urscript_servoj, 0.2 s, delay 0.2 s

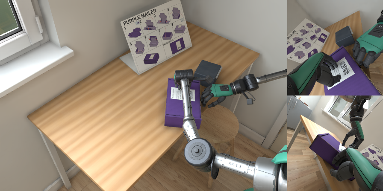R joints 76 56 -89 108 46 -15 26, 545 -61 36, 28 32 -91, 60 68 42, 16, tips 15 32 124, 21 62 126, 4 62 126, -12 63 122, -28 65 109. L joints 77 20 -60 71 69 -65 -9, 641 4 100, -2 -3 -100, -63 77 -1, 24, tips 15 -27 125, 21 -66 125, 4 -66 125, -12 -67 121, -27 -69 109. Torso joints 190. Base. Camera 122 747 1014, 50 -46 -73, -67 -74 0
servoj([1.3213, 0.9716, -1.5605, 1.8912, 0.7966, -0.2589, 0.4568]) # right
rq_move(213) # right
set_thumb([0.015, 0.032, 0.124]) # right
set_index([0.021, 0.062, 0.126]) # right
set_middle([0.004, 0.062, 0.126]) # right
set_ring([-0.012, 0.063, 0.122]) # right
set_little([-0.028, 0.065, 0.109]) # right
servoj([1.3517, 0.3471, -1.0398, 1.2330, 1.2038, -1.1329, -0.1620]) # left
rq_move(191) # left
set_thumb([0.015, -0.027, 0.125]) # left
set_index([0.021, -0.066, 0.125]) # left
set_middle([0.004, -0.066, 0.125]) # left
set_ring([-0.012, -0.067, 0.121]) # left
set_little([-0.027, -0.069, 0.109]) # left
set_torso([0.190])
set_base([0.000, 0.000, 0.0000])

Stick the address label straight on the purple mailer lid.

servoj([1.2417, 0.9179, -1.4625, 1.8672, 0.6891, -0.3296, 0.5444]) # right
set_thumb([0.015, 0.031, 0.125]) # right
set_index([0.021, 0.063, 0.126]) # right
set_middle([0.004, 0.062, 0.125]) # right
servoj([1.3117, 0.5997, -1.0064, 1.6329, 1.1407, -1.1368, 0.1031]) # left
rq_move(183) # left
set_thumb([0.015, -0.025, 0.125]) # left
set_index([0.021, -0.069, 0.125]) # left
set_middle([0.004, -0.069, 0.125]) # left
set_ring([-0.012, -0.070, 0.121]) # left
set_little([-0.027, -0.071, 0.109]) # left
set_base([0.000, 0.000, -0.0001])
